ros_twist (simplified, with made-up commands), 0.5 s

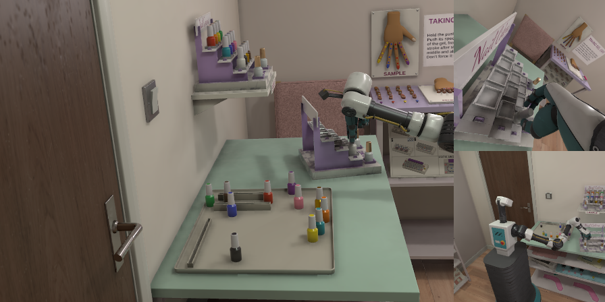R 424 -682 115, 2 -3 -100, -3 -100 3, 23, tips 15 28 124, 24 66 125, 6 66 125, -10 40 63, -22 40 56. Base. Camera 474 1148 691, 19 -93 -31, -98 -17 -8

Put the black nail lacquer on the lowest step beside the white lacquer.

twist: {linear: {x: 0.031, y: 0.076, z: 0.088}, angular: {x: 0.00, y: 0.00, z: 0.32}}
gripper: {position: 0.023}
thumb: {thumb_x: 0.000, thumb_y: 0.000, thumb_z: 0.000}
index: {index_x: 0.000, index_y: -0.002, index_z: 0.000}
middle: {middle_x: 0.000, middle_y: 0.000, middle_z: 0.000}
ring: {ring_x: 0.000, ring_y: 0.000, ring_z: 0.002}
little: {little_x: 0.000, little_y: -0.001, little_z: 0.007}
cmd_vel: {linear: {x: 0.000, y: 0.000}, angular: {z: 0.000}}
